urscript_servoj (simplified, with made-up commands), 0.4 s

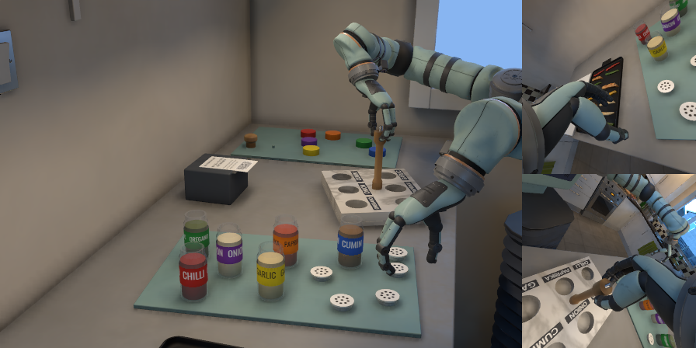R joints 86 87 -50 106 159 -92 -21, 462 -228 159, 0 1 -100, -2 100 1, 28, tips 12 19 104, 20 60 105, 5 59 105. L joints 107 63 -79 76 101 -76 62, 697 240 138, 0 0 -100, -100 0 0, 55, tips 12 -5 104, 20 -73 106, 5 -73 105. Torso joints 156. Base. Camera 1140 850 530, -33 -88 -35, -93 36 -1
right: servoj([1.4928, 1.5119, -0.8762, 1.8544, 2.7715, -1.6125, -0.3642])
right: rq_move(166)
right: set_thumb([0.012, 0.019, 0.104])
right: set_index([0.020, 0.060, 0.105])
right: set_middle([0.005, 0.059, 0.105])
left: servoj([1.8685, 1.1017, -1.3812, 1.3239, 1.7612, -1.3241, 1.0868])
left: rq_move(80)
left: set_thumb([0.012, -0.005, 0.104])
left: set_index([0.020, -0.073, 0.106])
left: set_middle([0.005, -0.073, 0.105])
set_torso([0.156])
set_base([0.000, 0.000, 0.0000])

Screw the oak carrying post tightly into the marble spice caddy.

right: servoj([1.4887, 1.6046, -0.8795, 1.9762, 2.5816, -1.4083, -0.1327])
right: rq_move(232)
right: set_thumb([0.012, 0.020, 0.104])
right: set_index([0.020, 0.056, 0.105])
right: set_middle([0.005, 0.053, 0.105])
left: servoj([1.8692, 1.1041, -1.3812, 1.3281, 1.7609, -1.3248, 1.0892])
left: rq_move(81)
left: set_index([0.020, -0.073, 0.105])
left: set_middle([0.005, -0.074, 0.105])
set_base([0.000, 0.000, 0.0001])
